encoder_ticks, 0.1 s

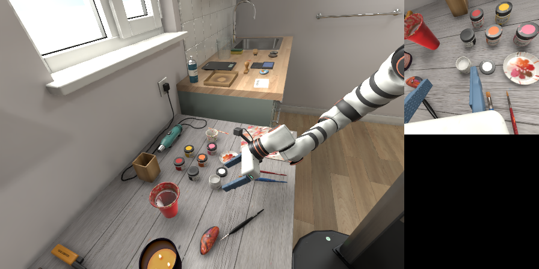R joints -24 32 108 -12 -48 -118, 405 -398 834, 65 -38 -66, -53 -85 -4, 96. Torso joints 793. Camera 632 22 1345, -25 -76 -60, -92 38 -9
1769,2411,3282,1914,1503,703,96,793

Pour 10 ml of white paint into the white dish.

1760,2408,3281,1899,1509,684,96,793
